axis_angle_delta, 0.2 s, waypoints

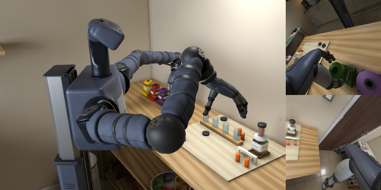R 487 -148 389, 0 0 -100, 100 0 0, 96, tips 15 -12 123, 21 106 124, 4 106 125, -13 107 122, -28 104 102. L 310 661 123, 0 0 -100, 19 98 0, 63, tips 19 -7 125, 23 -86 126, 5 -85 125, -10 -41 58, -22 -40 52. Base. Camera 323 -1098 857, -10 92 -39, 99 9 -5

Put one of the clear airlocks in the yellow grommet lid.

right position: 0.0 0.0 0.0
left position: 0.7 -0.8 2.3; rotation: 0.02 -0.11 0.99 0.3; gripper: 6.5; thumb: -0.3 0.0 0.0; index: 0.1 -0.1 -0.1; middle: 0.1 -0.1 0.0; ring: 0.0 0.1 0.5; little: 0.1 0.2 0.4
base: 0.0 0.0 0.0
